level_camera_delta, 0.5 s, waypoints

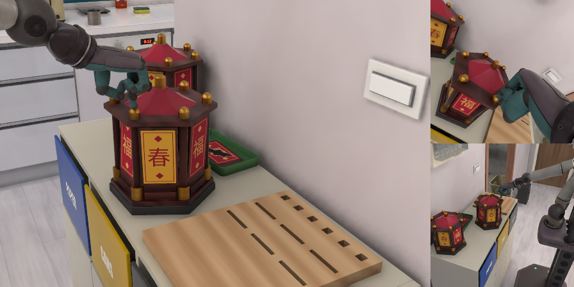R -146 315 853, 23 96 16, 80 -28 54, 0, tips 21 44 80, 17 48 124, 6 44 74, -10 40 66, -22 39 60. Base. Camera 1450, 1 42 91, 100 -2 0

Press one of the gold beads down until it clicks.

R497513499499500501500t501500500i499501500m500500500r500500500l500500500 B500500500
